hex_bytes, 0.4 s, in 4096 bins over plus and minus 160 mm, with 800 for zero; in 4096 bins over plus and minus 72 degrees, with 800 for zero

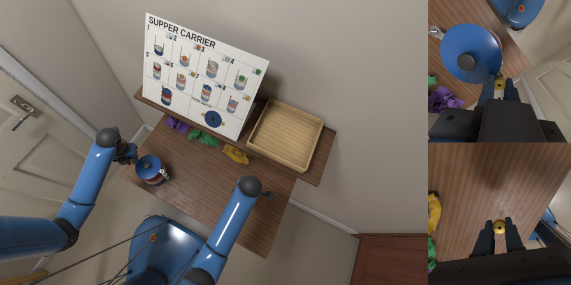R 127 890 135, 0 100 0, 4 0 -100, 23. L -337 857 286, 1 100 0, -98 1 -21, 22. Base. Camera 1037, 2 92 40, 100 -2 0

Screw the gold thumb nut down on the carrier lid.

800800800800800800D2F8008008008008008059EB800800800
